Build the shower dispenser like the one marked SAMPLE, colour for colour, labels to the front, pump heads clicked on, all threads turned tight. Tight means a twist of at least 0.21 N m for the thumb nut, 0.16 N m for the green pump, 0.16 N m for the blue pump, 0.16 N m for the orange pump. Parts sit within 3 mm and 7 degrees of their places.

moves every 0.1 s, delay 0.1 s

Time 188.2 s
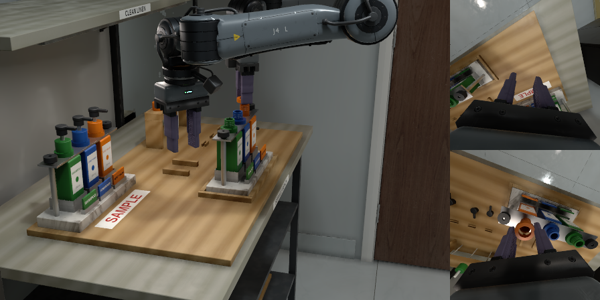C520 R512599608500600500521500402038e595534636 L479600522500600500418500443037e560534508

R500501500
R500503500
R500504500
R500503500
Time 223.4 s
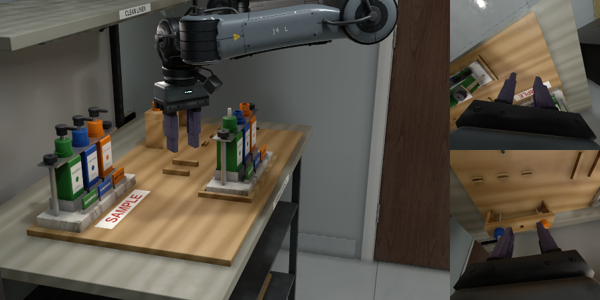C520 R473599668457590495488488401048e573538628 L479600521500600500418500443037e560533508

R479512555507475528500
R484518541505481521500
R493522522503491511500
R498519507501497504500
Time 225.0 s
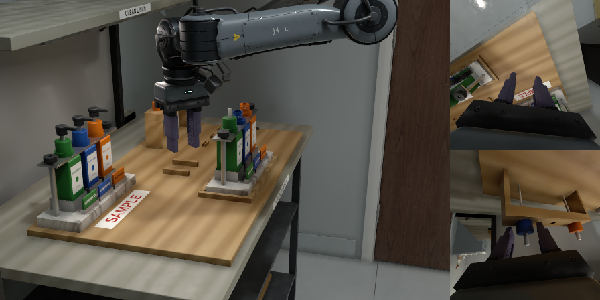C520 R460614687431570483523500403048e560533655 L479600522500600500418500443037e560533508

hold
hold
R500500500500500500460
R500500500500500500460
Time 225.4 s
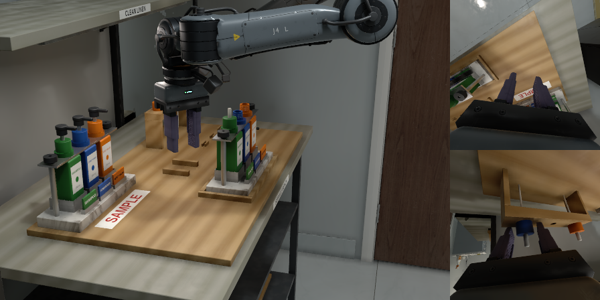C520 R460614688431571483523500403048e560533655 L479600522500600500418500443037e560533508

R500500500500500500460
hold
hold
R500500500500500500463
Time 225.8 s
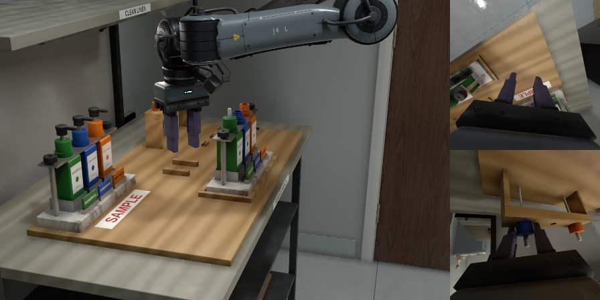C520 R460614688431571483523500403032e560533655 L479600522500600500418500443037e560533508

hold
hold
R500497500
R500484500
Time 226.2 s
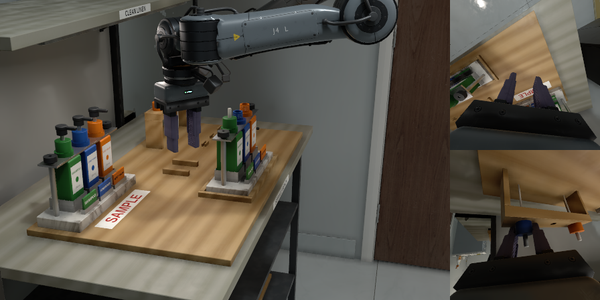C520 R460614688431571483523500403032e560533655 L479600522500600500418500443037e560533508

R500469500
R500456499e513504490
R500449499e510503491
R500455500e506502496
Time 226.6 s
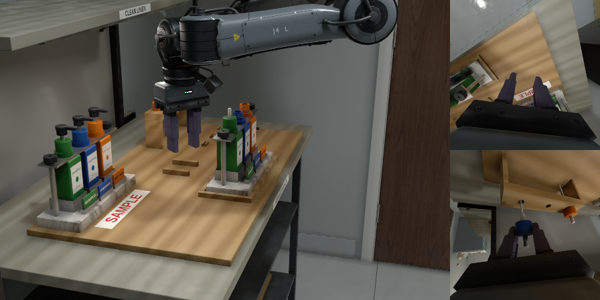C520 R460599687431571484523500403032e564534652 L480600522500600500418500443037e560533508

R502465499
R511472489500499500500
R524476477500497500500
R537484465499496500500
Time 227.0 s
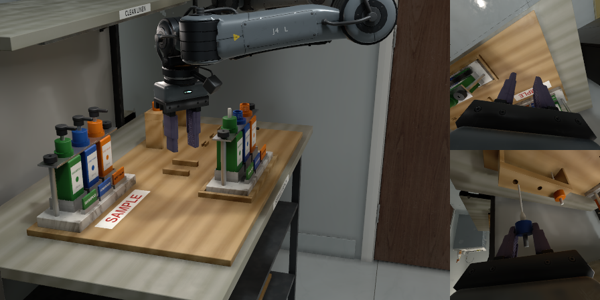C520 R464584684432571483524500403032e568535649 L479600522500600500418500443037e560534508

R545489458499495501500e540503468
R549492455500495501500e547498469
R548493455500495500500e554492477
R545493452499494500500
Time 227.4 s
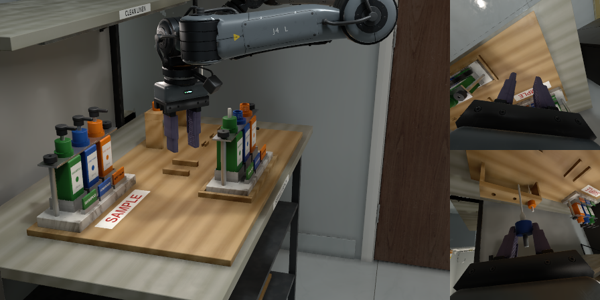C520 R486578664433571479531501405032e592535635 L479600521500600500418500443037e560534508

R541492448499494500500
R533492443500495500500
R526492440500495500500
R517492438499494500500e520483452
